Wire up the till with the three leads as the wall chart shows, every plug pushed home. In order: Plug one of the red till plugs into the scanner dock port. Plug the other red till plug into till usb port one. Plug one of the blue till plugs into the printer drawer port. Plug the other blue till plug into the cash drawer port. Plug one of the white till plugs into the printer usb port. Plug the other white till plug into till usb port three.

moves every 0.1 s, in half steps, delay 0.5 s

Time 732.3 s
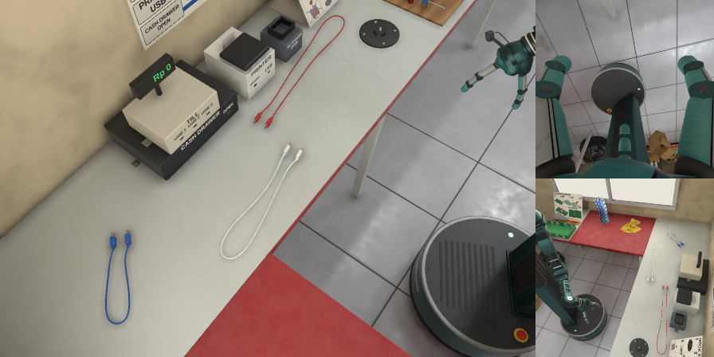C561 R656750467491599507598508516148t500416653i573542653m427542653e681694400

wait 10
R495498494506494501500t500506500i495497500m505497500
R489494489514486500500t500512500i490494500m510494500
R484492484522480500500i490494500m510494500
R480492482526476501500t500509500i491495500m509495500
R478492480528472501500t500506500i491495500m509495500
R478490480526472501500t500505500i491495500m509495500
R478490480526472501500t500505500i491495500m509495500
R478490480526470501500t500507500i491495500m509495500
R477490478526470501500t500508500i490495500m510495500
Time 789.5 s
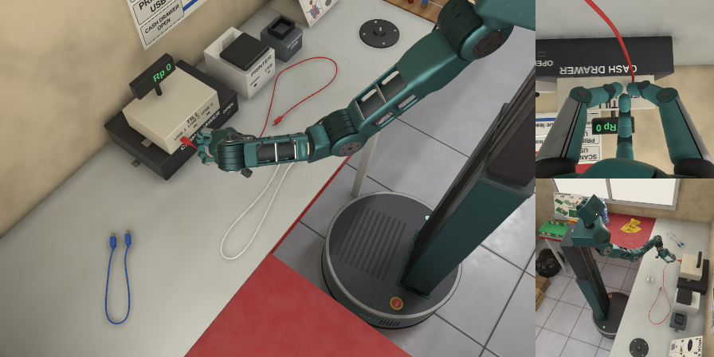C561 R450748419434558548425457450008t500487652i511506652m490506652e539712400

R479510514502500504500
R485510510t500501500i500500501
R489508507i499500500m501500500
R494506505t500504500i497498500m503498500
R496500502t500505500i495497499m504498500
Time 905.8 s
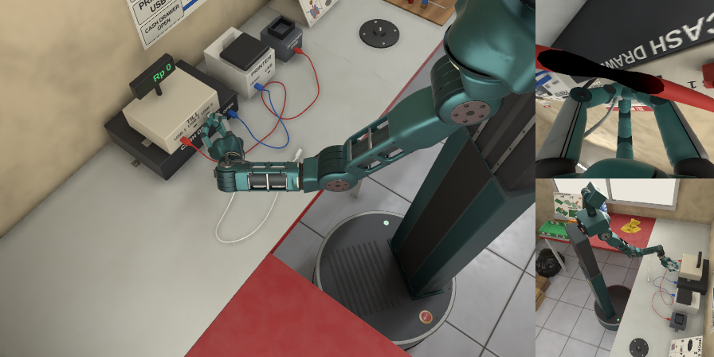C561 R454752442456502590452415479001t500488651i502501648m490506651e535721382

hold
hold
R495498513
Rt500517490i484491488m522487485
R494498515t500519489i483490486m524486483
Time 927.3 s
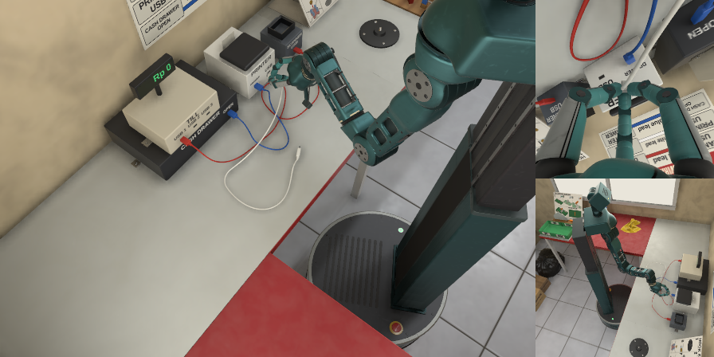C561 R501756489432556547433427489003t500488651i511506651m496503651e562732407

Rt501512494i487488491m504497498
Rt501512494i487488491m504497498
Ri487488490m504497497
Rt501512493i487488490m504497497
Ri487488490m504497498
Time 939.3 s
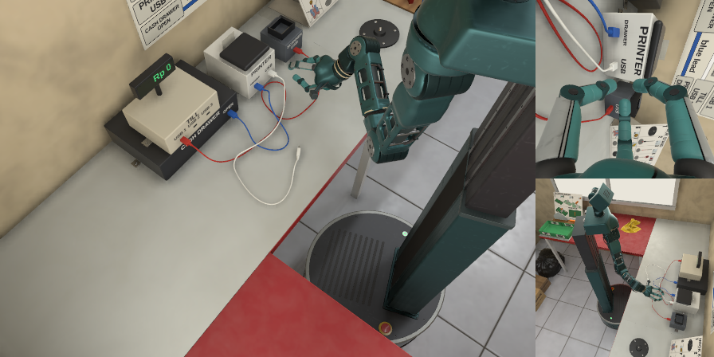C561 R515752487427542554496419558027t500478653i519511652m481511653e569733407

R492496447494536497500
R492496445494536499500
R494498444494536501500
R494498444494536505500
R493498442495536507500
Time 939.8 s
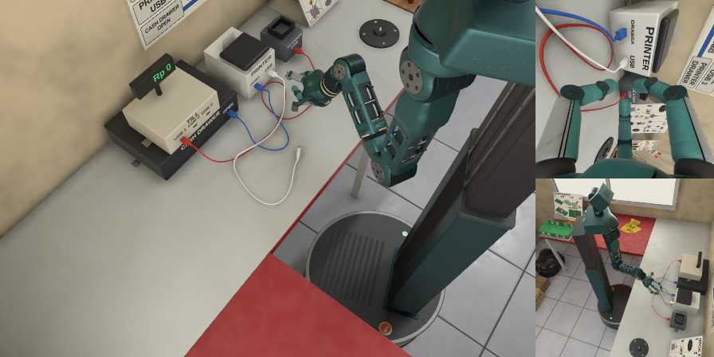C561 R514751475451550571510422561027t500478653i519511652m481511653e571735392

R491496443497536510500
R494498444497534510500
R494498444498534514500
R494498446498532516500
R494498448498532518500
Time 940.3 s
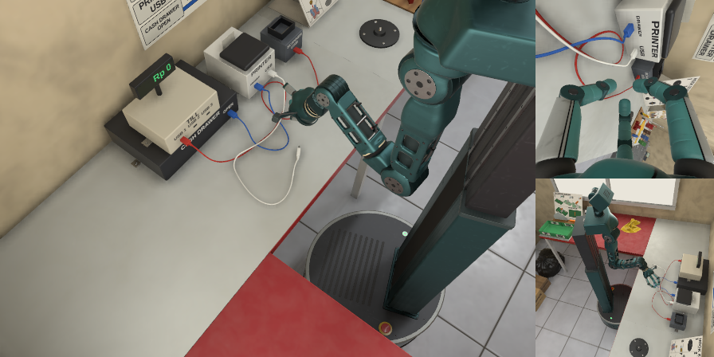C561 R513750461476554581530425559027t500478653i519511652m481511653e577735386

R495500452496532521500
R495500452497530523500
R495500454497528523500
R495500456497528525500
R495502458495528525500
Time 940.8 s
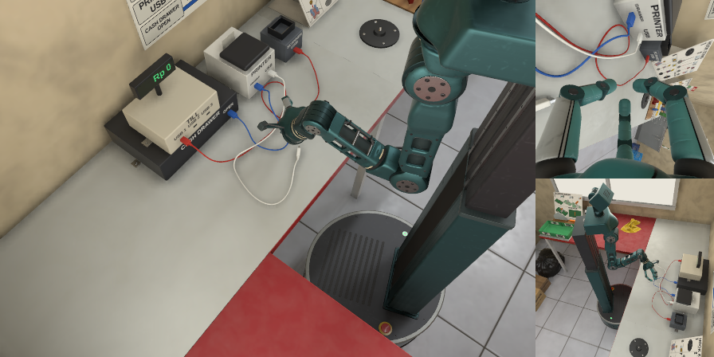C561 R512750446495554584555431547027t500478653i519511652m481511653e581734387

R495506458495526525500
R496510462495524523500
R497518470496518517500
R498522480499510508500
R499516490
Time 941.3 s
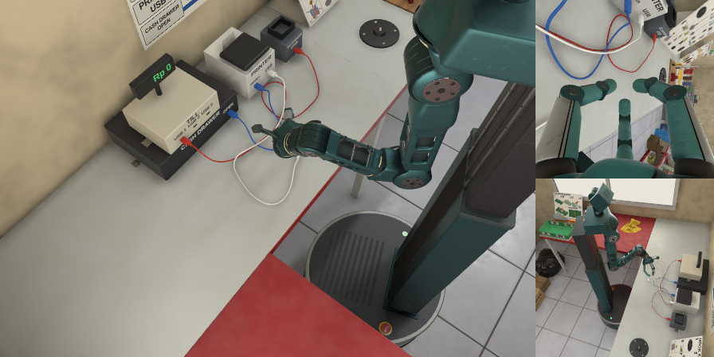C561 R510750434507556582579447530027t500478653i519511652m481511653e581734390

hold
hold
hold
B495500500
B482500500
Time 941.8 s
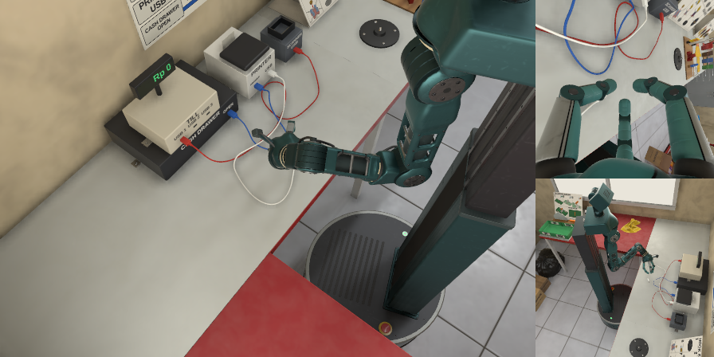C561 R510753426511560579590460518027t500478653i519511652m481511653e581734391

B469500500
R510496497500500502500 B464500500
R510496497 B470500500
B484500500
hold
hold
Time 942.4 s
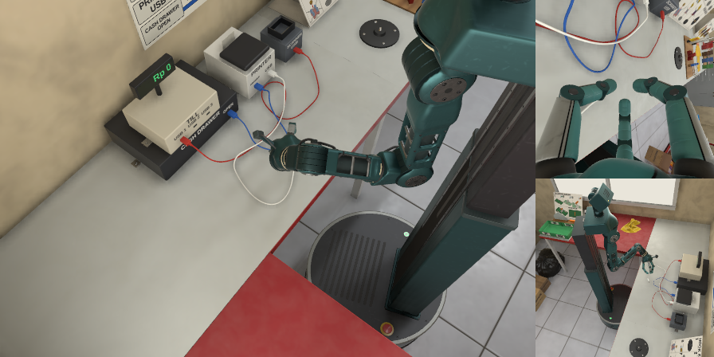C561 R510754425511560579590459518027t500478653i519511652m481511653e583734390

hold
hold
hold
hold
hold
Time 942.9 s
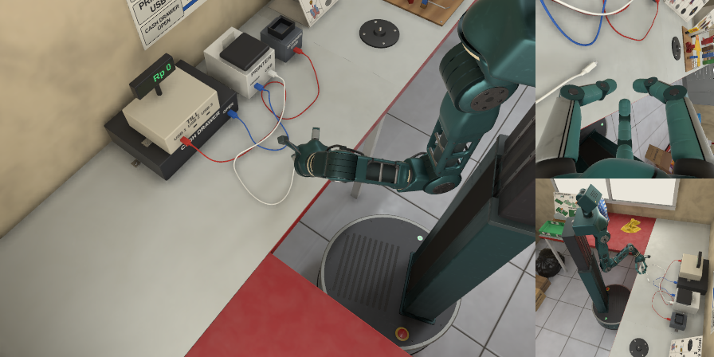C561 R525753420510560579590461518027t500478653i519511652m481511653e595734387

hold
R493514507
R487528512
R482538516
R476544519500498500500
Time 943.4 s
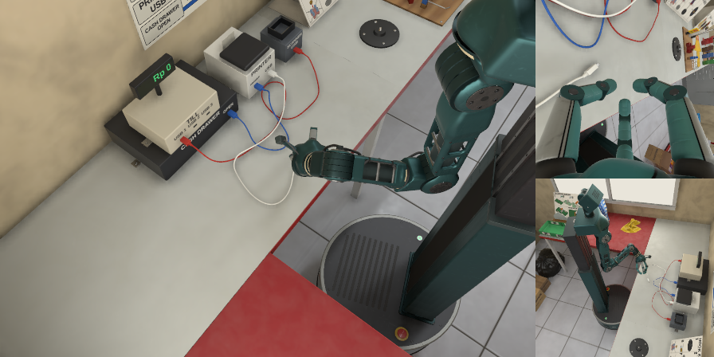C561 R524754421511560579590460518027t500478653i519511652m481511653e595734387

R474550519
R476550517
R481552514498498500500
R487550510
R494538505
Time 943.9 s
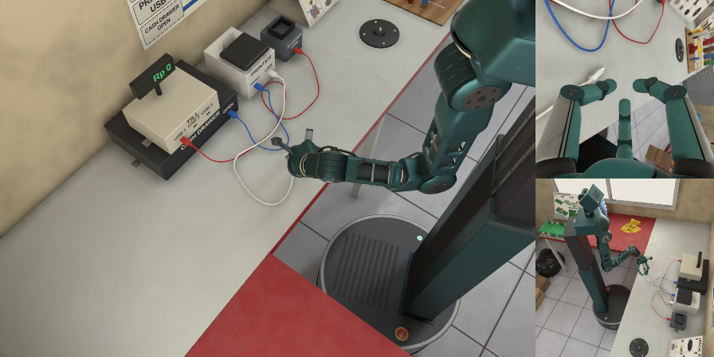C561 R521759423511560579590460518027t500478653i519511652m481511653e594734386

R498524502
R500512500
hold
hold
Rt500501501i498499500m502499500
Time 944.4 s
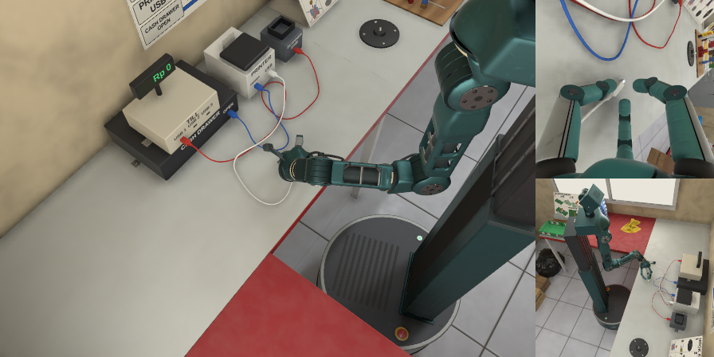C561 R515772427511560579589459519027t500478653i519511652m481511653e591735386

Rt500504501i496498500m504498500
hold
Rt500504500i496498500m504498500
Rt500504500i496498500m504498500
Rt500504500i496498500m504498500
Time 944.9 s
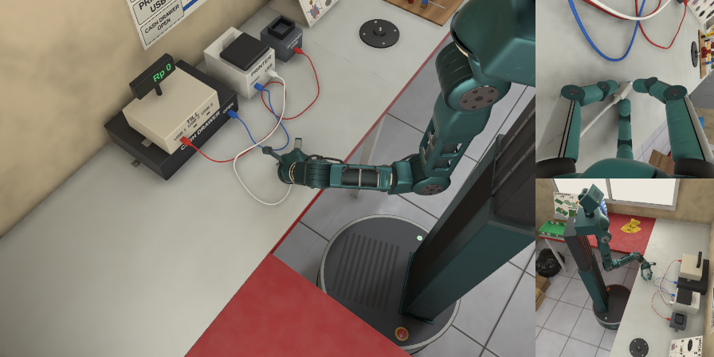C561 R515775428510560579590460519025t500480652i519511652m482510652e591735386

Rt500499500i496498500m499500500
Ri496497500
Ri496497500
Ri495497500
Rt500502500i496498498m503498499
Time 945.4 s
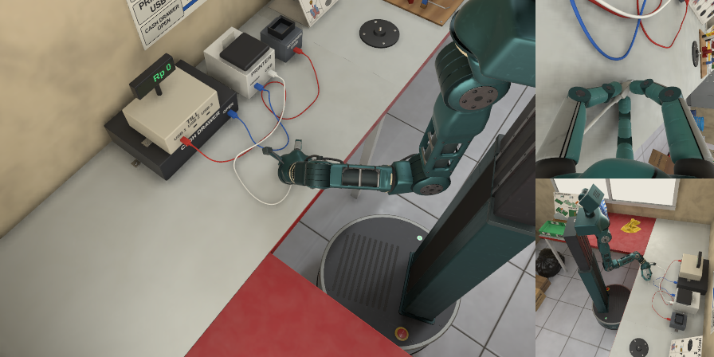C561 R515775427510560579589460519014t500486652i514508652m487508652e591735386

Rt500505498i493496495m507496497
hold
Rt500505498i492495495m507496497
Rt500506497i491495495m508496496
Rm509495496
Rt500507497i490494495m510495495
Rt500508496i489493493m511494494
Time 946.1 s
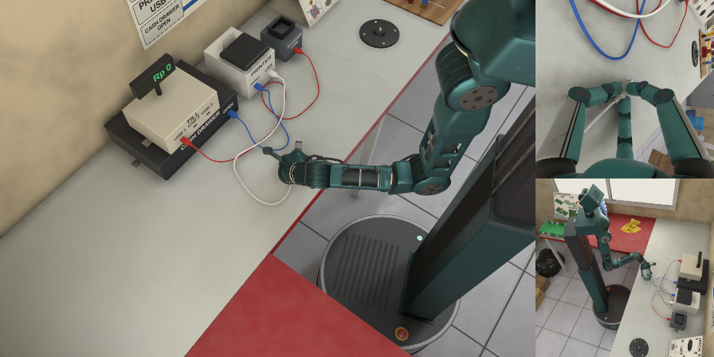C561 R515775428510560579589460519009t500487652i509505652m488507652e591735386

R500498500t500509496i488493493m512494493
R500492500t500510495i487492492m513493492
R500486500
R498478500t500511494m515492491
R492468501502498498500i491495495m514492492
R482460504505496493500
R474464503510490483500
R468474504513484474500
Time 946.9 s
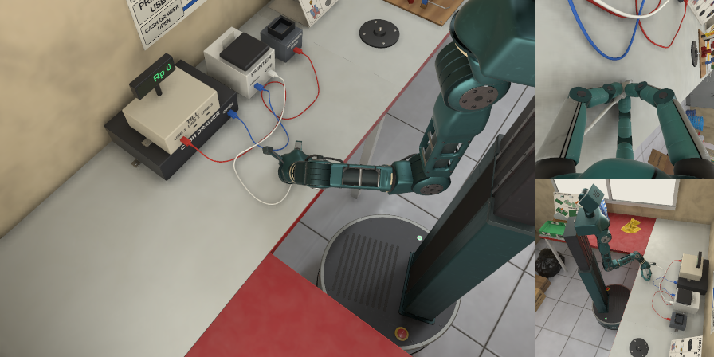C561 R515775428510560579589460519006t500488652i507504651m489506652e591735386

R466482504515482470500
R464486504515482470500
R464486504515482472500
R464488504515480472500i492495495m514491491
R464488504515480470500
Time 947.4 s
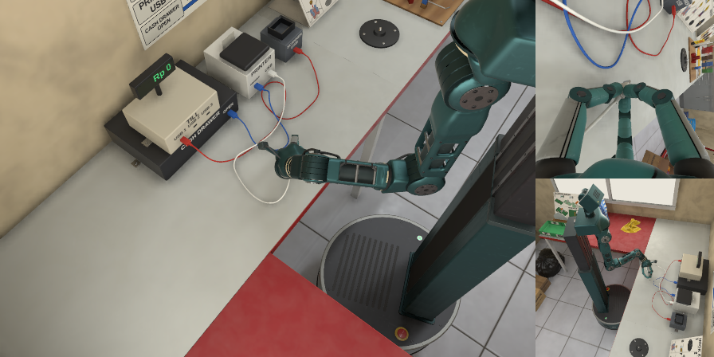C561 R513767428510558581587456520004t500488651i506503651m489506651e587735386

R464490504515482470500
R464490504515482472500i493495496m514490491
R464490504515480472500i493495496m514490491
R466490506515480470500i493495496m514490491
R466490506515482470500i493495496m513490491
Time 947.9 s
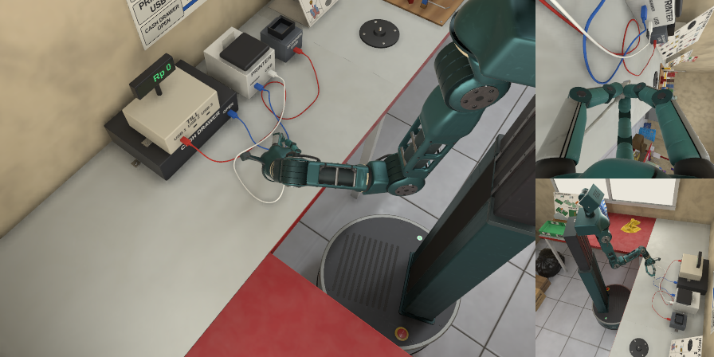C561 R503762430509542590566430526004t500488651i506503651m489506651e575734385

R466490506515482472500i493495496m513490491
R464490504515482472500t500512494i493495496m513490491
R464490504515482470500i493495496m513490491
R464490504515480470500i493495496m513489491
R466490506515480470500i494495496m513489491
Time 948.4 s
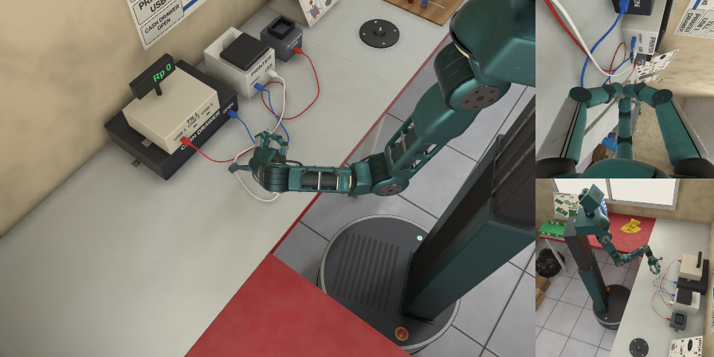C561 R494759431503529596543413525004t500488651i506503651m489506651e565732384

R466490506515482472500i494495496m513489491
R466490506515482472500i494495496m513489491
R464490506515480472500i494495496m513489490
R464492506515480470500i494495496m513489490
R465492508515482470500i494495496m513489490
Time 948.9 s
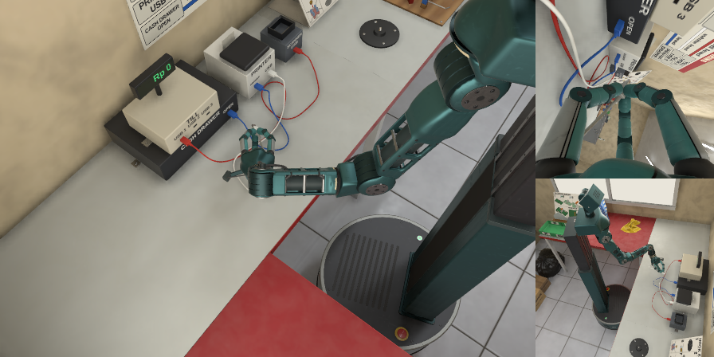C561 R484756433491515599511402516004t500488651i506503651m489506651e557730383

R467492508515482472500i494495497m513489491
R465492508515482472500i495495497m513488491
R465494510517480470500i495495497m513488491
R465496512515482472500i494495496m513488490
R467502514510488479500i495495496m513488490
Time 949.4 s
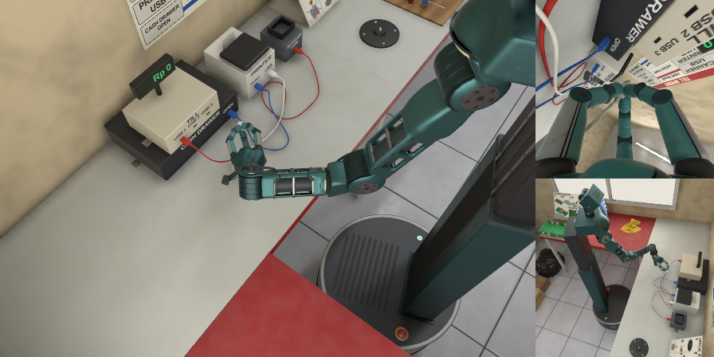C561 R474753434476505597483402501004t500488651i506503651m489506651e550727383

R468506516507492489500t499512493i495495496m513488490
R479506510504496496500t499512493i495496496m513488490
Ri495496497m513488490
Rt499512493i495496497m513488490
Rt499512493i495496497m513488490
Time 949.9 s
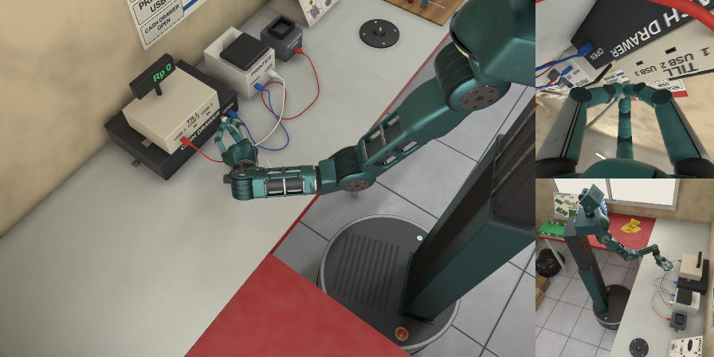C561 R464752437461500592459411483004t500488652i506503651m489506651e544724384

Ri495496497m513488490
Ri495496497m513488490
R498500502t499513493i495496497m513487490
R491500507500496498500t499513493i495496497m513487490
R485498512500492496500t499513493i495496497m513487490
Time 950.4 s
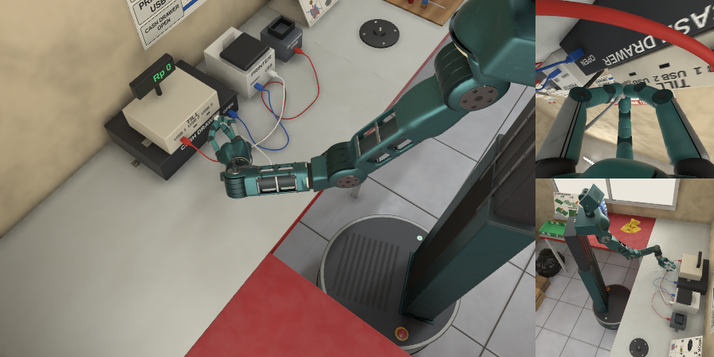C561 R460752439458499591455414478004t500488651i506503651m489506651e540722384

R485500512t499513493i495496497m513487490
R489500507t499513493i495496497m513487490
R494500505498498500500t499513493i495496497m513487490
Rt499513493i495496497m513487490
R500500500500500500500t499513493i495496497m513487490
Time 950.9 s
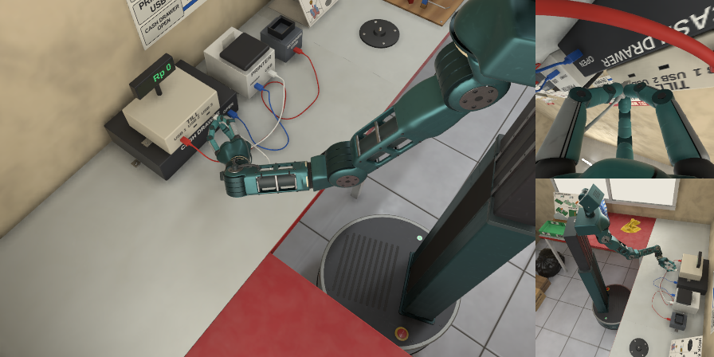C561 R459752439457500590455414478004t500488651i506503651m489506651e540722385

Rt499513493i495496497m513487490
Rt499513493i495496497m513487490
Rt499513493i495496498m513487490
R496500502t499513493i495496498m513487490
R494500503t499513493m513487490
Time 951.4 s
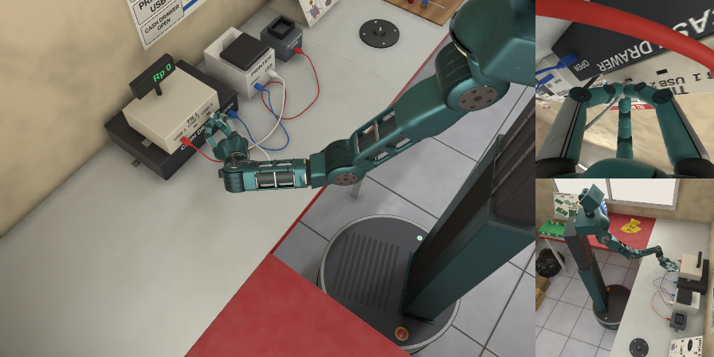C561 R457752441454501589454414477004t500488651i506503651m489506651e539721386

R494500505t499513493i495496497m513486490
R494500505t499513493i495496497m513486490
R493500507t499513493i495496497m513486490
R493500507t499515492i494495497m515485488
R493500507t499517490i492494495m517484486
R495500507t499518489i490493493m519483484
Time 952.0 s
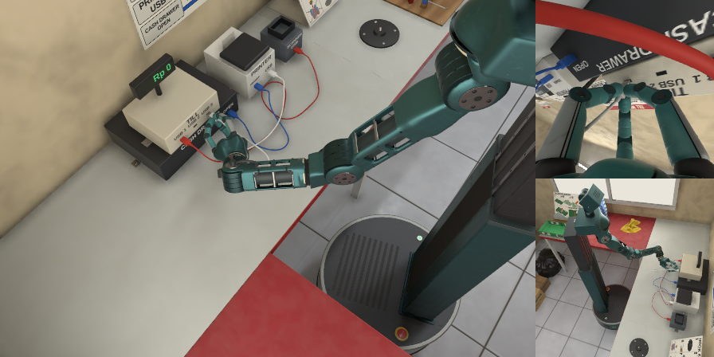C561 R456752441454501589454414477004t500488651i506503651m489506651e538720386

Rt499518489i490493493m519483484
Rt499517490i491493494m518483485
Rt499517490i491493494m518483485
Rt499517490i491493494m518483485
R493500509t499517490i491493495m518483485
